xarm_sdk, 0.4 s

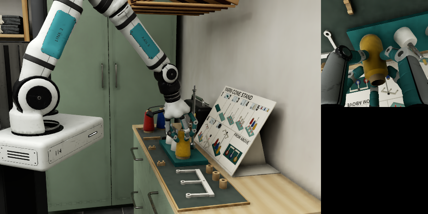R 408 383 115, 21 23 -95, 52 80 30, 45, tips 0 -30 146, 28 -9 147, 19 24 146, -19 25 147, -27 -9 146. Base. Camera 691 -740 463, -31 93 -20, 95 32 1
arm.set_servo_cartesian([408.1, 382.8, 114.9, 162.2, 2.9, 145.8])
arm.set_gripper_position(244)
arm.move_thumb(0.0, -30.2, 146.5)
arm.move_index(28.3, -9.0, 147.3)
arm.move_middle(18.8, 24.4, 146.4)
arm.move_ring(-18.7, 24.7, 147.0)
arm.move_little(-27.4, -8.6, 146.1)
base.move(0.0, 0.0, 0.0)

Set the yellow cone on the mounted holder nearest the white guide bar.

arm.set_servo_cartesian([408.6, 382.8, 116.9, 162.3, 2.9, 145.8])
arm.set_gripper_position(299)
arm.move_thumb(0.0, -37.3, 146.2)
arm.move_index(36.0, -12.1, 145.9)
arm.move_middle(22.1, 30.8, 146.0)
arm.move_ring(-22.8, 31.2, 145.6)
arm.move_little(-35.5, -11.6, 145.9)
base.move(-0.1, 0.2, 0.0)
